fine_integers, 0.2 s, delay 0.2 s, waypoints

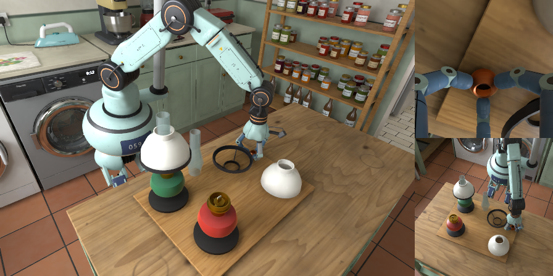R 460 273 20, 0 2 -100, 1 -100 -2, 30, tips 0 -24 132, 20 11 133, -20 10 133. Base. Camera 931 -365 633, -62 53 -58, 63 77 4
46020,27286,1998,-31254,-159,-25,2964,0,-2372,13207,1991,1076,13251,-1953,1036,13258,0,0,0

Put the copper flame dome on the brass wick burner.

46018,27287,2339,-31252,-156,-28,1461,0,-1875,13003,1251,717,12848,-1174,685,12833,-15,24,0
